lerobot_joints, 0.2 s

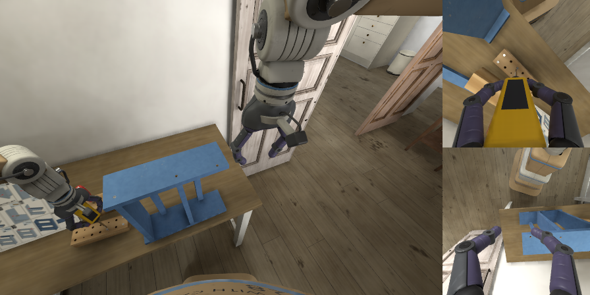R joints 122 8 -94 101 -84 31 79, 335 -88 512, 0 0 -100, -25 97 0, 52, tips 0 -35 146, 0 34 147. L joints 81 55 -122 86 -51 -3 97, 345 443 181, -1 0 -100, -91 42 1, 34, tips 0 25 145, 0 -26 146. Torso joints 746. Base. Camera 95 1 813, 66 -3 -75, -4 -100 0
{"right_j1.pos": 122.0, "right_j2.pos": 7.9, "right_j3.pos": -94.4, "right_j4.pos": 100.8, "right_j5.pos": -83.7, "right_j6.pos": 30.9, "right_j7.pos": 79.1, "right_grip.pos": 42, "right_thumb_x.pos": 0.0, "right_thumb_y.pos": -34.8, "right_thumb_z.pos": 146.0, "right_index_x.pos": 0.0, "right_index_y.pos": 34.2, "right_index_z.pos": 146.5, "left_j1.pos": 81.3, "left_j2.pos": 54.9, "left_j3.pos": -122.1, "left_j4.pos": 86.4, "left_j5.pos": -50.9, "left_j6.pos": -2.8, "left_j7.pos": 97.4, "left_grip.pos": 27, "left_thumb_x.pos": 0.0, "left_thumb_y.pos": 24.7, "left_thumb_z.pos": 145.1, "left_index_x.pos": 0.0, "left_index_y.pos": -26.3, "left_index_z.pos": 145.6, "t1.pos": 745.7, "forward.pos": 0.0, "left.pos": 0.0, "turn_left.pos": 0.0}

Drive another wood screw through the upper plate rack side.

{"right_j1.pos": 122.0, "right_j2.pos": 8.0, "right_j3.pos": -94.4, "right_j4.pos": 100.8, "right_j5.pos": -83.7, "right_j6.pos": 30.9, "right_j7.pos": 79.0, "right_grip.pos": 42, "right_thumb_x.pos": 0.0, "right_thumb_y.pos": -34.8, "right_thumb_z.pos": 146.0, "right_index_x.pos": 0.0, "right_index_y.pos": 33.9, "right_index_z.pos": 146.5, "left_j1.pos": 84.4, "left_j2.pos": 55.8, "left_j3.pos": -123.2, "left_j4.pos": 88.7, "left_j5.pos": -52.5, "left_j6.pos": -2.4, "left_j7.pos": 98.4, "left_grip.pos": 16, "left_thumb_x.pos": 0.0, "left_thumb_y.pos": -12.7, "left_thumb_z.pos": 125.6, "left_index_x.pos": 0.0, "left_index_y.pos": 25.8, "left_index_z.pos": 113.4, "t1.pos": 745.3, "forward.pos": -0.1, "left.pos": -0.1, "turn_left.pos": 0.0}
